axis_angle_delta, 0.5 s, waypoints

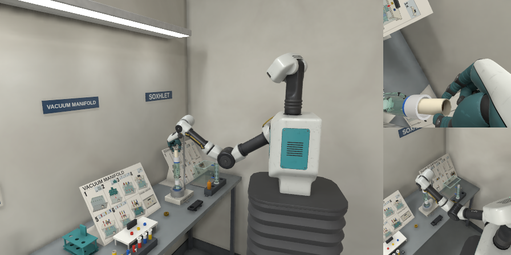R 622 -373 333, -3 -38 -93, 100 0 -4, 12, tips 15 26 125, 15 63 126, 6 44 70, -10 41 63, -21 39 57. Base. Camera 90 1046 766, 28 -94 -19, -96 -29 -1

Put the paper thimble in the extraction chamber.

position: -0.1 0.0 -2.6; gripper: 0.0; thumb: 0.0 0.3 0.0; index: 0.0 -0.3 -0.1; middle: 0.0 0.0 0.0; ring: 0.0 -0.1 0.1; little: 0.0 0.0 0.0
base: 0.0 0.0 0.0
